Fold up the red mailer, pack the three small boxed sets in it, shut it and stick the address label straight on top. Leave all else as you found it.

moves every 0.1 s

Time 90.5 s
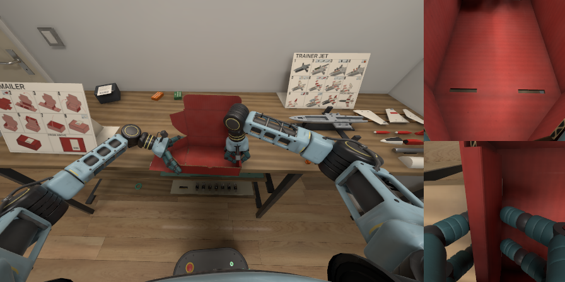C548 R528625337514599499401514507008t518489629i519513626m481513626r481489630e585575298 L470625341587550495494500400112t518590617i519422623m481422623r481579623e398587273 E496548

R499500501t500503499
R499500500500500503500r500503498
R499500500t500503499r500504498
Rt500503499
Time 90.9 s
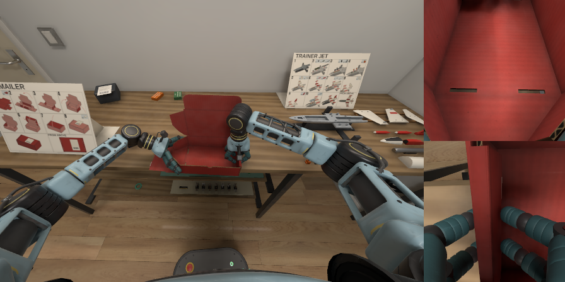C548 R528625337511599499401511507008t518489629i519513626m481514626r481489629e586575297 L470625341587550495494500400112t518590617i519422623m481422623r481579622e398587273 E496548

Rt500504499r500504498
hold
Rr500504498 L493507498i500502501m500504502r500495503
Rr500505498 L481498499i500499500m500499500r500499500
L468493499t500501499i500497499m500497499r500503499
R498500500500499500500i500499500m500499500 L459492498i500495497m500495497r500506497
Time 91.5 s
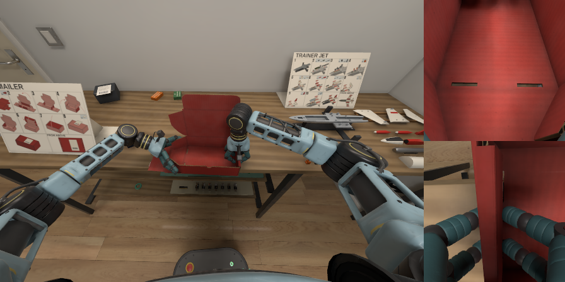C548 R528625336510599499401510507007t518491629i519514626m481515626r481492628e586575296 L466624341586550495495499400112t519590617i519421623m481421623r481579623e396585271 E496548

R499499500500498500500r500503499 L454494496501499499500t500502499i500486492m500486491r500516490
R501500500500496500500 L451499493501498500500t500503498i500487491m500486491r500513491
Ri500498500 L457502493i500490493
R501500500t500501499m500498500r500502500 L472503495500499500500t500502498i500496496m500495496
